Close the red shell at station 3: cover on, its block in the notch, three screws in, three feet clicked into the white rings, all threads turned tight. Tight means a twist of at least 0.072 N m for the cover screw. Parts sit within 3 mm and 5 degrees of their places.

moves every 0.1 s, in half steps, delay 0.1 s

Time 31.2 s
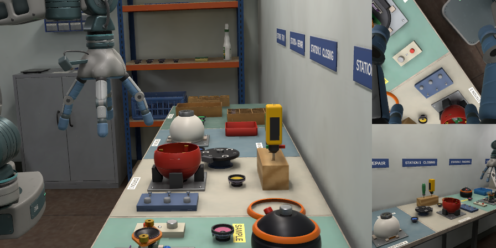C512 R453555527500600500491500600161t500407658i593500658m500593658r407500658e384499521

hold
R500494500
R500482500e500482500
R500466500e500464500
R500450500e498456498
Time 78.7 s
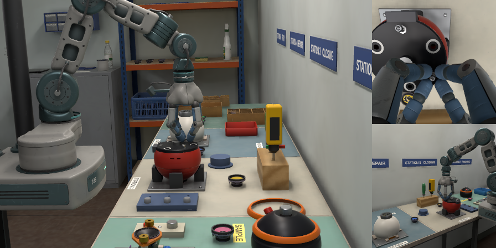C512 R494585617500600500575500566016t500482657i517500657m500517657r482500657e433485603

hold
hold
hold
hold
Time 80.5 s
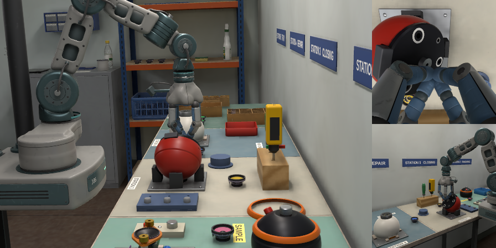C512 R494586617500600500575500566005t500488657i509500657m500511658r489500656e433485603

hold
Rt500505500i496500500m500494499r504500500
Rt500504498i495500497m500493496r503500498
Rt500507497i491500495m500488494r508500496
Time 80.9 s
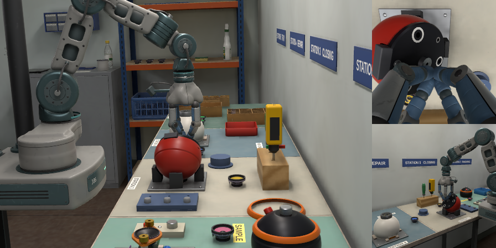C512 R494585617500600500575500566004t500489659i509500659m500511660r489500658e433485603

hold
Rt500506497m500490495
Ri492500496
R501496504t500505497
R503490510
R502486516498496502500
R502486516495488505500i493500496m500491495r507500497
R502488514491478507500
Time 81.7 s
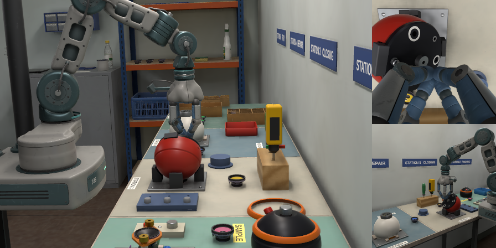C512 R494584619500600499574501567004t500488658i509500659m500511660r489500658e433485604

R503492510489472509500t500505497
R499494506487470510500
R497494504487470510500t500504497m500491495
R496496503487468510500t500504498r506500497
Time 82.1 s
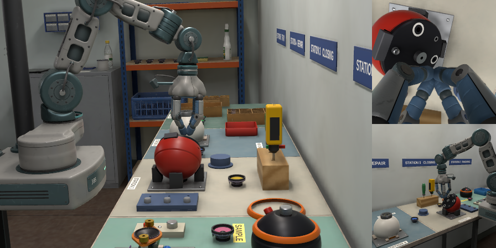C512 R494582621494599491560511580004t500488658i509500659m500511660r490500658e436486607

R496496503487468510500i494500496
R496498501487470510500m500492496
R494498499487470510500
R494498499487468508500
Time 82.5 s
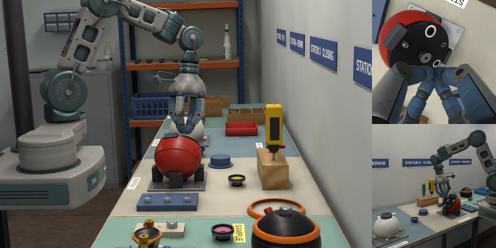C512 R493581622489597478535525590005t500488658i510500658m500512659r490500658e441488613

R492498501487468510500t500504498
R492498499487470510500
R494498499487470510500i494500497
R492498499487468510500m500493496
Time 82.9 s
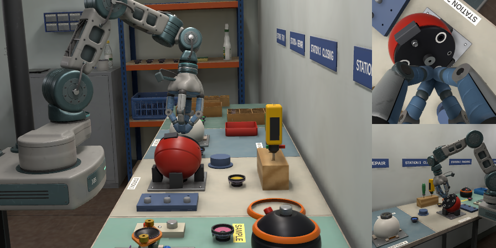C512 R492580621489594468514534593005t500488658i510500658m500512659r490500658e442489616

R492498499485468510500
R492498499485468510500t500503498i495500497
R494500499487470510500
R494500499487470510500r505500497
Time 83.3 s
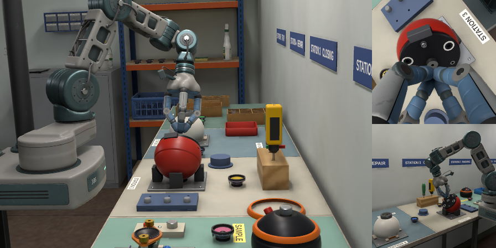C512 R490579621491589455489544589005t500488658i510500658m500512659r490500658e444490621

R492498499487470510500i495500497
R492498501487468510500m500493496
R492498499487468508500e493510523
R494500499489476507500t500501500i500500499m500498499r503500500
